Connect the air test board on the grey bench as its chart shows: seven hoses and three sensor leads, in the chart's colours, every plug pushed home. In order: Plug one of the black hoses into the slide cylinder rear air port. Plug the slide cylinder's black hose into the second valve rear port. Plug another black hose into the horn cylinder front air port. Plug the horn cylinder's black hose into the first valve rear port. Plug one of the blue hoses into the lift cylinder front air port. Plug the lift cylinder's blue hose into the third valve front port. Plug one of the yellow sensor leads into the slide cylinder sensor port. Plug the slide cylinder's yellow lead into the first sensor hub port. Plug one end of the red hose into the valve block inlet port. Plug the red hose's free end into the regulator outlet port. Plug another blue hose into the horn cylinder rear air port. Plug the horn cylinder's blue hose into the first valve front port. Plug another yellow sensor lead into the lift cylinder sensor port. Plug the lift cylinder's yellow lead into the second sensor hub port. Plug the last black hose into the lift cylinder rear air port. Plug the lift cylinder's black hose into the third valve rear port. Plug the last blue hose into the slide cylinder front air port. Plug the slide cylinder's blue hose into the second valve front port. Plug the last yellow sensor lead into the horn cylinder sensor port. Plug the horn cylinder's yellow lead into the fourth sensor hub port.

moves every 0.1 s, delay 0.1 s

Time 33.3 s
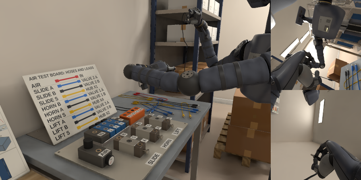C515 R575473558407505463526436428000t518536606i519556607m507545563r490543556l478542551e640554591 L545549506559552562425564517013t518473606i517433607m506457574r491460566l479461560e551541429

R500532498500499499500e505527484
R496531488500495499500e498525483
R491530476500489500500e491522483 L500500498
R485526467500485500500 L498500489500499500500
R483523461501483500500 L497500479500497500500
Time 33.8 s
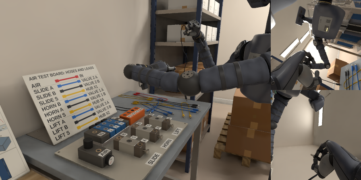C515 R573490551412505453533436431000t518536606i519556607m507545563r490543556l478542551e639570581 L545549505559553562425564516013t518473606i517433607m506457574r491460566l479461560e551541428

R483522458501482500500 L496500470500495500500
R483524458500482499500 L496500465500495500500
R484526461500482499500e480511481 L497500469501496500500
R484529464500482500500e481510480 L498500478501497500500
R484533466500482500500 L499499489
